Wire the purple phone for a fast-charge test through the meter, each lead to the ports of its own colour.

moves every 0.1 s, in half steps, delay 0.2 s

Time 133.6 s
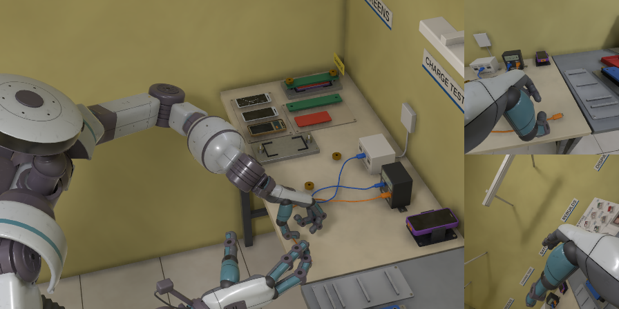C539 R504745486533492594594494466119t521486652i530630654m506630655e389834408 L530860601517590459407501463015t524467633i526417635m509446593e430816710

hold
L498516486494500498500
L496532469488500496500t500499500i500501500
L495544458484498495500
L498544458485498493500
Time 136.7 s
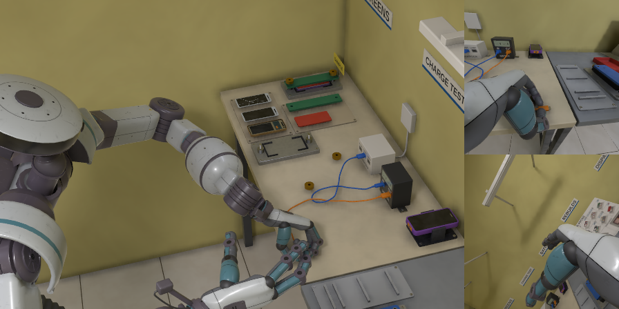C539 R504745486533492594594494466119t521486652i530630654m506630655e389834408 L529872591521583448407500462000t526459633i528432636m509446593e428827705

Lt499497498i500504497m500500497
Lt499496497m500501496
Lt499494498i501506497
L500498500t499493498i501507497m500500496
L500488500m500500496
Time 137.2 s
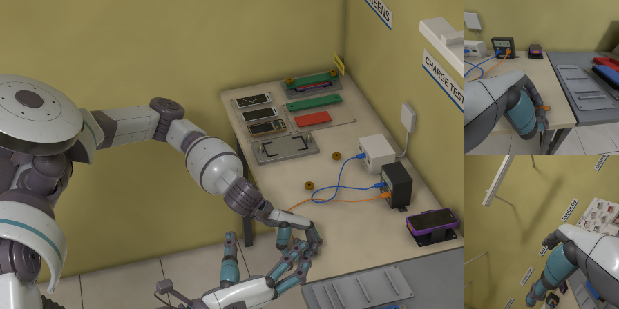C539 R504745486533492594594494466119t521486652i530630654m506630655e389834408 L529872591521583448407500462000t525459633i527432636m509447589e428827705

L502470501m500500496
L503456500500498500500t500496498i501505497m500500496
L512454501500488500500i501504497m500500496
L525460504500478500500m500499497
L535470507500470500500m500499498e536506470
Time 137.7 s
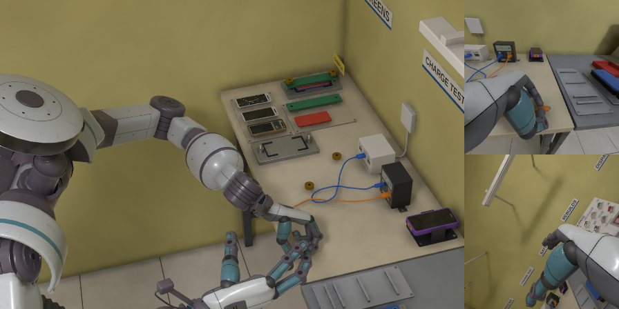C539 R504745487533492594594494466119t521486652i530630654m506630655e389834408 L530865591523583449409500459000t525459633i527432636m509446583e429825705

L542480508502464501500t500495498i501505497m500499498
L547484508502460501500i501506497m500499498
L545488507502460501500t500494498m500499498
L545488507503460500500t501493497i502507496
L546488506503460500500t501492497i502508496m500500499e550516440
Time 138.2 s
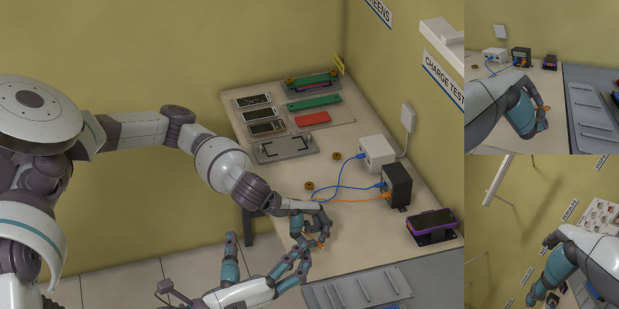C539 R504745486533492594594494466119t521486652i530630654m506630655e389834408 L542859594538583460428499430000t524458633i527432636m509444580e439830695

L548490507503458500500e550512440
L548492507502458501500e549512434
L546496506502460501500e547512433
L546496506502460501500e546508432
L548500507503460500500e545508429
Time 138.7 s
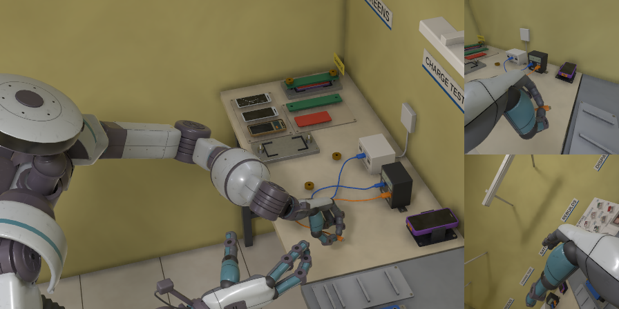C539 R504745486533492594594494466119t521486652i530630654m506630655e389834408 L555857596549584476457499410000t525458633i528432636m509444579e451833679

L549500505501460498500e545504426
L549504505502458501500e543502425
L548504507502458501500e542498424
L548506507502460501500e540494422
L548508507501460498500e537492423
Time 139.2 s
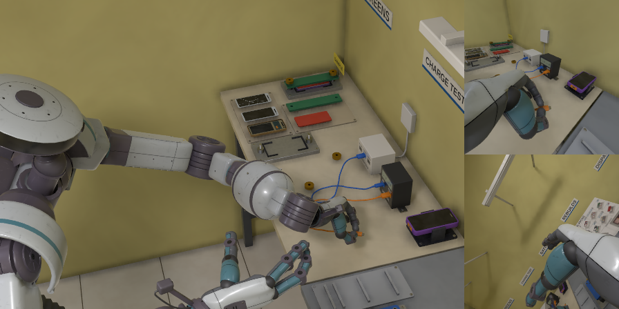C539 R504745486533492594594494466119t521486652i530630654m506630655e389834408 L568857599554584495492500400000t525458633i528432636m509444579e462834661

L549508505501460498500
L551510507502460501500
L551510507502462501500e538472418
L552510508500466500500e536466424
L551512509500476500500e529468434
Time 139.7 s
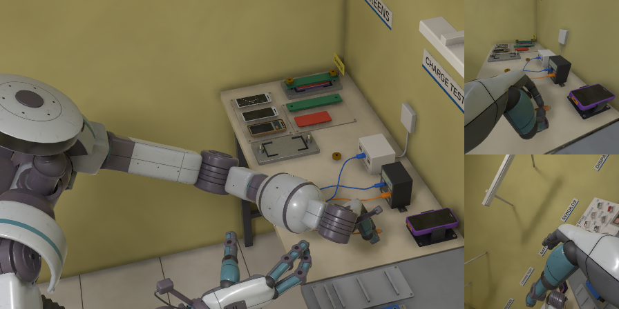C539 R504745486533492594594494466119t521486652i530630654m506630655e389834408 L581859602551585514526500403000t525458633i528432636m509444579e472830640

L548512510500486500500e522472446
L543512510501494498500
L535512510501498498500
L522508507
hold
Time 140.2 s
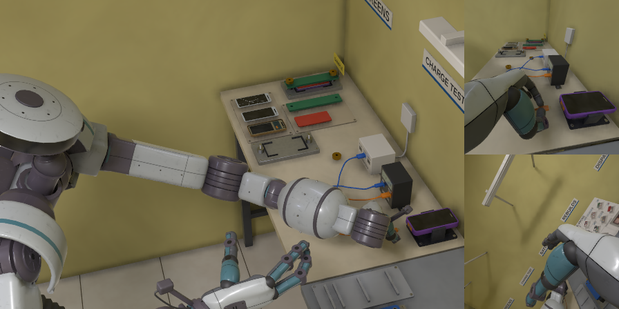C539 R504745486533492594594494466119t521486652i530630654m506630655e389834408 L591862604550585520536501407000t525458633i528432636m509444579e478823627

Lt501494497i501507496
Lt501496498i500505497
Li500504497m500500501
Lt500497498
Lm500500502
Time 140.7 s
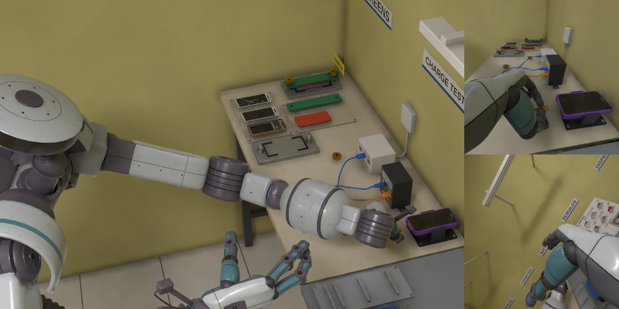C539 R504745486533492594594494466119t521486652i530630654m506630655e389834408 L592863604550584519535501406000t525458633i528432636m509444579e478823626

hold
hold
L506500502498502503500
L514500505496504505500
L517498508496504505500
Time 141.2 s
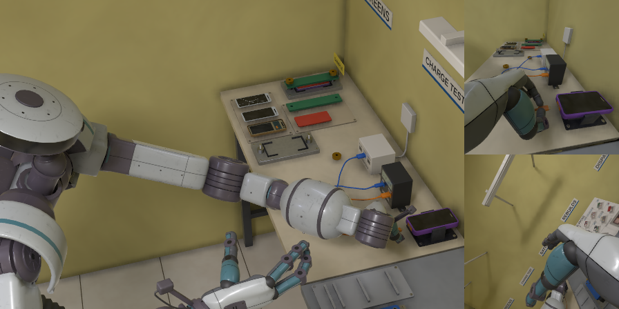C539 R504745486533492594594494466119t521486652i530630654m506630655e389834408 L592863605549585519535500406000t525459633i528432636m509444581e478823626

L515500509496504505500
L515498507498504503500
L512498504
hold
hold
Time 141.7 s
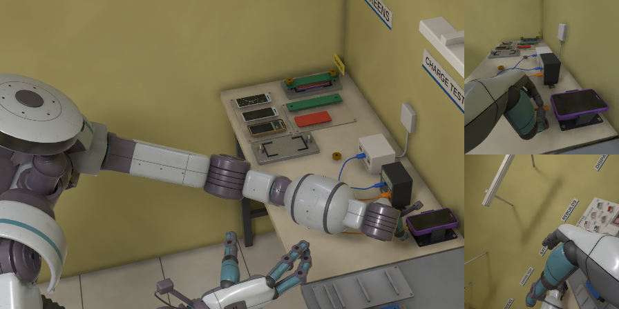C539 R504745486533492594594494466119t521486652i530630654m506630655e389834408 L596863606547587515532499405000t525459633i528432636m509444581e479820625

hold
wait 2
L499500502
L500500503
hold
L504500501
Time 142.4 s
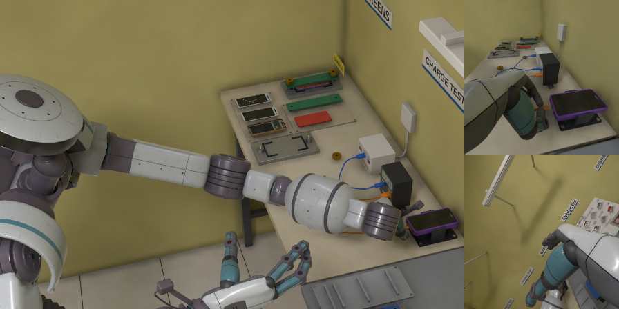C539 R504745486533492594594494466119t521486652i530630654m506630655e389834408 L596863607547587515532499405000t525459633i528432636m509444581e479820625

hold
hold
hold
hold
hold
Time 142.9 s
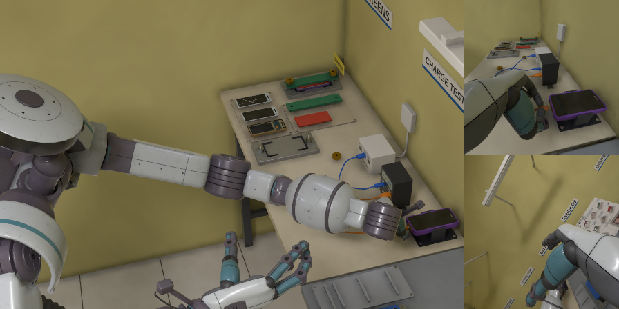C539 R504745486533492594594494466119t521486652i530630654m506630655e389834409 L597863607547587515532499405000t525459633i528432636m509444581e479820625

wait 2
L502500501
L503500502
hold
L504500501
Lt501495499
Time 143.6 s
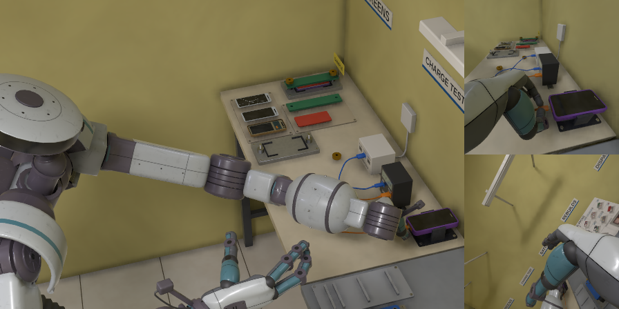C539 R504745486533492594594494466119t521486652i530630654m506630655e389834408 L597863607547587515532499405000t525459633i528432636m509444581e479819624

Lt501496499i500504498
L500500500
hold
hold
L503500500t501493498i501507497m500501501
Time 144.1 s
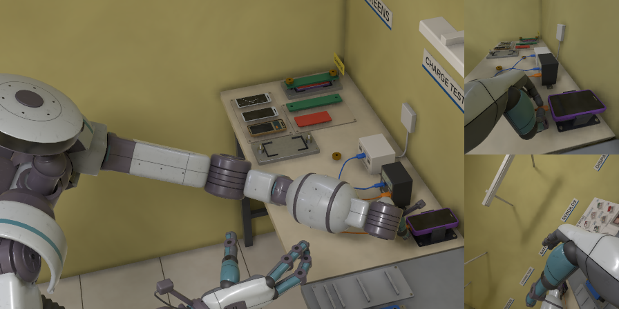C539 R504745486533492594594494466119t521486652i530630654m506630655e389834409 L598863607547587515532499405000t525458633i527432636m509444581e480819624

L506500499t502489495i502510494
L507500501t503486494i503513492m500500499
L509502502t503484492i503516490
L509502502t503482491i503519488m500499498
L510500500t504480489i502521485
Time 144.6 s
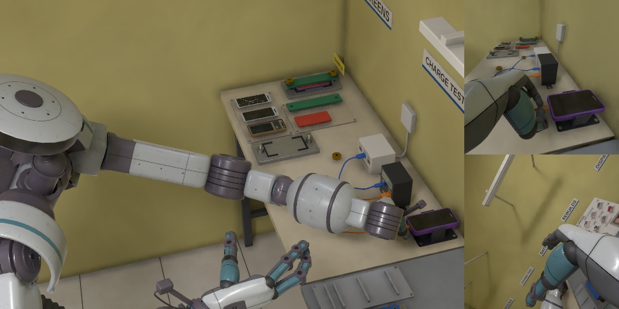C539 R504745486533491594594494466119t521486652i530630654m506630655e389834408 L598863607547587515532499405000t524457633i530431637m509445581e480819623

L507500501t505478488i503523483m500500499
Lt506476486i505525481m500500499
hold
hold
hold
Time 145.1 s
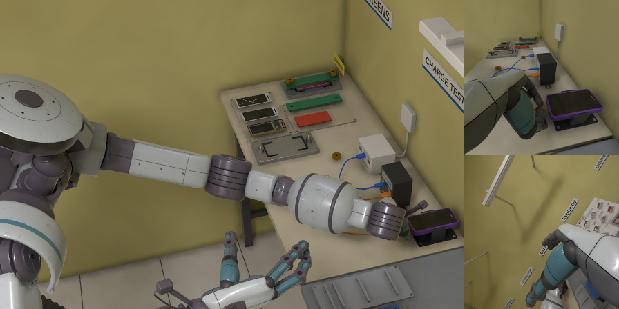C539 R504745486533491594594494466119t521486652i530630654m506630655e389834408 L599863607547587515532499405000t523457633i527431637m509444579e480818622

L508500503505504504500
L509500505508506506500
L510498503506506505500
L512498504503504502500
hold
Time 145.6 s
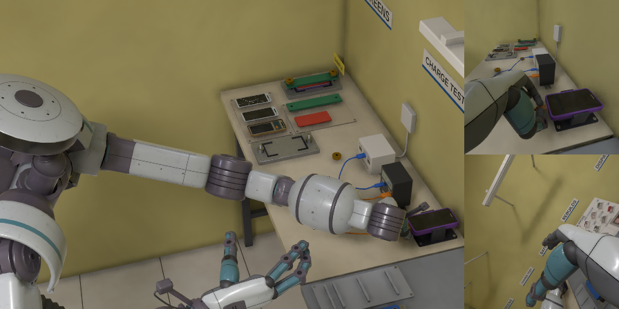C539 R504745486533491594594494466119t521486652i530630654m506630655e389834408 L599863607545588517529503404000t524457633i527431637m509444579e481817621

hold
hold
hold
hold
L509500502
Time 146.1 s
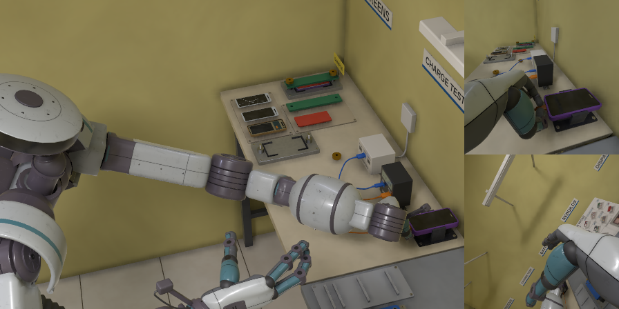C539 R504745486533491594594494466119t521486652i530630654m506630655e389834408 L600863607545588517528504404000t524457633i527431637m509444579e481817621

hold
hold
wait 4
L504500501t506478488i505523484
L498500499t506480489i505521485
L497500498t506481490i505520486
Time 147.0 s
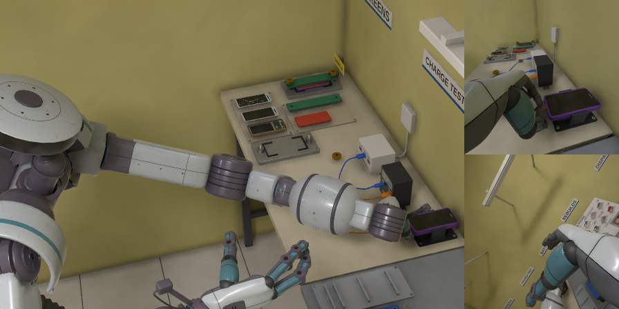C539 R504745486533491594594494466119t521486652i530630654m506630655e389834408 L600863607545588517528504404000t524457633i527431637m509444579e481817621

L494500498t505482491i504519487
L494500498t504485493i503516490m500500499
Lt503489495i502512492m500499498
Lt502488494i502513491m500500499
Lt502486493i502514491
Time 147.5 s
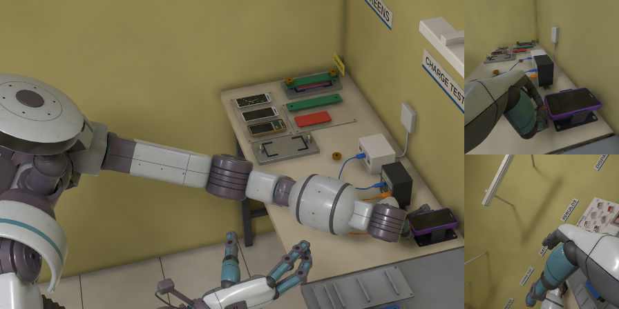C539 R504745487533492594594494466119t521486652i530630654m506630655e389834409 L599863607545588517528504404000t526458634i528432637m509444578e481817621

Lt502485492i503515490m500500501
Li502515490
Li499517488
Lt503484491i501518488
Li504516489
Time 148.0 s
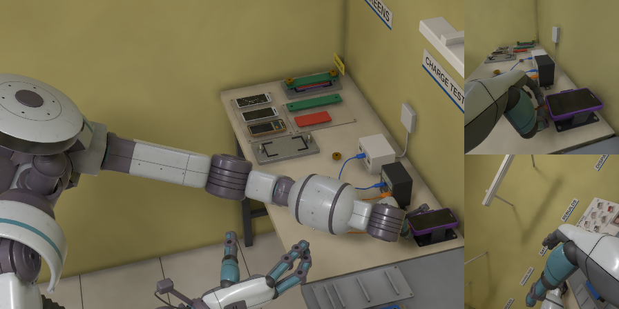C539 R504745487533492594594494466119t521486652i530630654m506630655e389834408 L599863607545588517528504404000t526458634i527432636m509444578e481817621

Lt502487493i503513492
Lt501495498i501504498
Lt499500500i499500500
Lt500501500i498499500
Lt500502500i499499500
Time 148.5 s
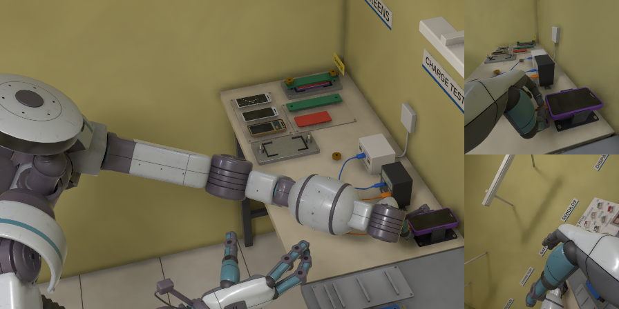C539 R504745487533492594594494466119t521486652i530630654m506630655e389834408 L599863607545588517528504404000t527458634i529432637m509444578e480817622

Li500499500
Lt500504500i499497500
Lt499506500i498491499m500501504
Lt498505499i498490498m500502509
Lt498502499i499494499m500502509
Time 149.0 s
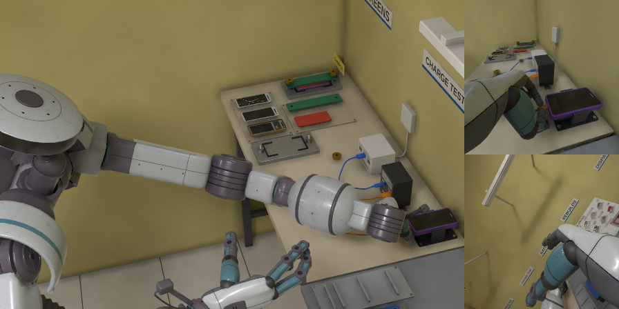C539 R504745486533492594594494466119t521486652i530630654m506630655e389834408 L599863607545588517528504404004t527461634i527429637m509444578e480818622

Lt499498500m500501509
Lt499497500m500500506
hold
L501500498m500499502
L501500496
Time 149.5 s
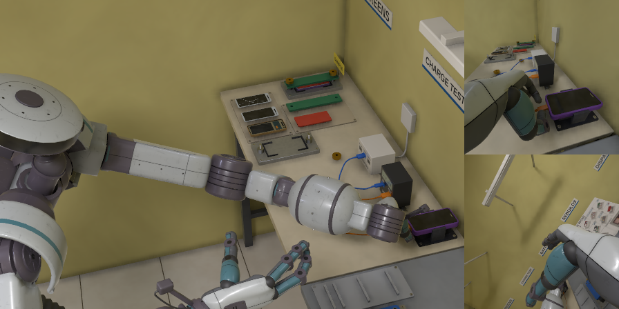C539 R504745486533492594594494466119t521486652i530630654m506630655e389834408 L599863607545588517528504404008t525462634i526421635m509446591e480818622

L499496494m500500501
L499492494
L496482495
L491472495t500503500i500498500
L478468496t500506500i500495500e498500529
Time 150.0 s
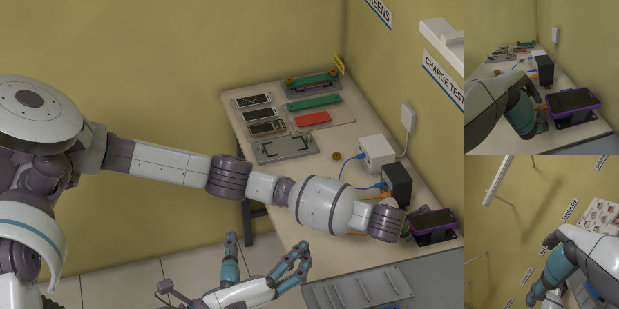C539 R504745486533492594594494466119t521486652i530630654m506630655e389834408 L599861606545588517528504404008t524461633i526421635m509446593e481817621

L467470494t500510502i499492500e495506536
L467478494t500511501i499490499e494508531
L475484493502500501500t500511502i498489502
L479488494t498510507i497489508
L479488494t497508508i498492509
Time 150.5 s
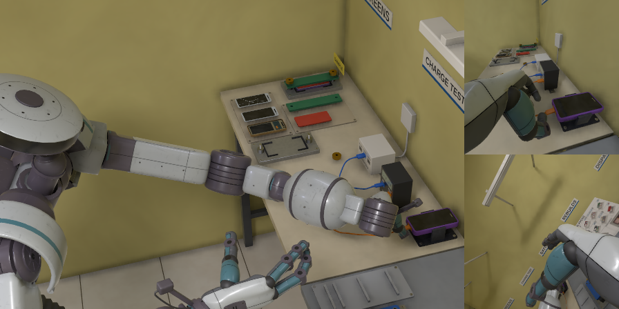C539 R504745487533492594594494466119t521486652i530630654m506630655e389834409 L593854604545587517528504404023t524473635i525412635m509446593e479818628

L478488496t497505506
L483484489498502499500t497502503e507472531
L480482490e522420553
L468470493500500500500t500500501e524388567
L449458493t502500500e521372567
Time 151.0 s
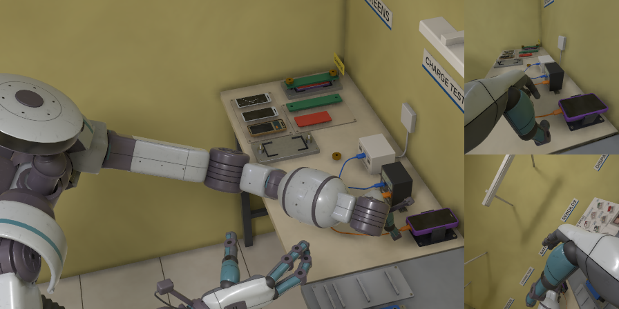C539 R504745486533491594594494466119t521486652i530630654m506630655e389834409 L588851602546587517527504404038t520482643i523402644m509446593e481813636

L437446489e516366558
L431438487e510366546
L434440484t501500500e504380531
L446450488e501406518
L462464491e497436513
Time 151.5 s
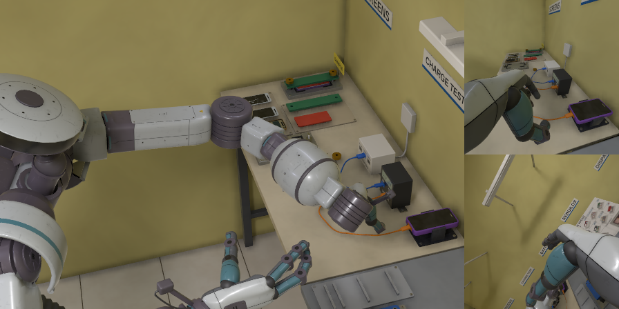C539 R504745486533491594594494466119t521486652i530630654m506630655e389835409 L573839599547586518527505404038t522482643i523402644m509446593e484781650

L480482497e500464503
Le500488500
hold
hold
hold
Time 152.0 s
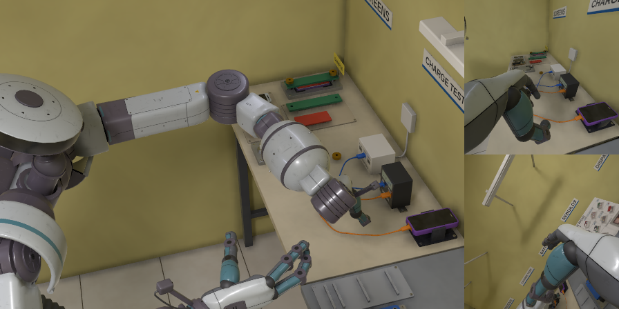C539 R504745486533492594594494466119t521486652i530630654m506630655e389834409 L566833598546587517527505404038t522482643i523402644m509446593e483772651

hold
hold
hold
hold
hold
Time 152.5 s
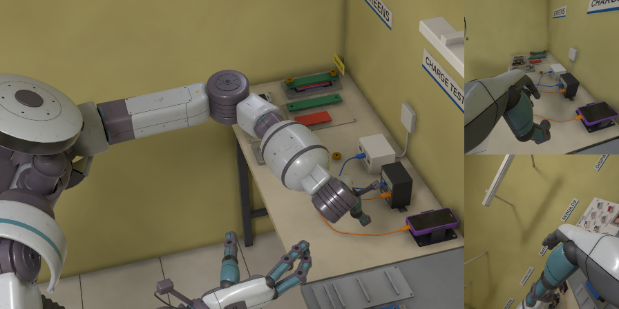C539 R504745486533492594594494466119t521486652i530630654m506630655e389834409 L566833598545587517527505404038t522482643i523402644m509446593e483772651

hold
hold
hold
hold
hold
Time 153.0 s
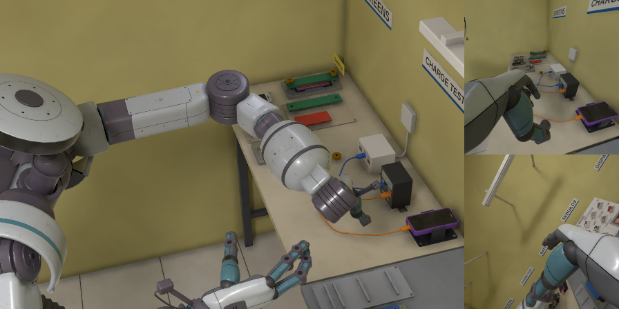C539 R504745486533492594594494466119t521486652i530630654m506630655e389834409 L566833598545587517527505404038t522482643i523402644m509446593e483772651

done
